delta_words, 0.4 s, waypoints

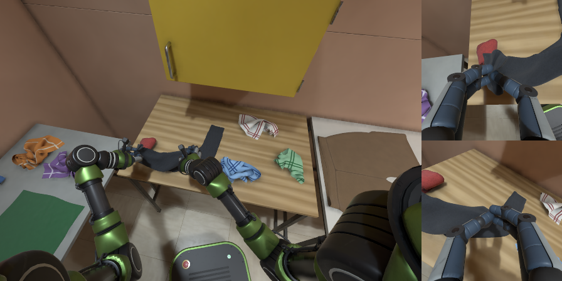R -91 678 427, -8 53 84, 90 -33 29, 0, tips 0 -5 142, 12 5 144, -12 8 145. L -331 682 419, 6 72 69, 93 22 -31, 0, tips 0 6 143, 12 -6 145, -12 -7 145. Base. Head -9 54. Camera 1595, 0 81 58, 100 0 0

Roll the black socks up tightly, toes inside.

R right 25 down 2 away 19 ccw 4 tipright 2 open 1t500504498i500498499m500495498 L right 19 up 3 near 3 tipnear 1 ccw 5 tipright 1t500493497i500505498m500506497 B500500500 E500500
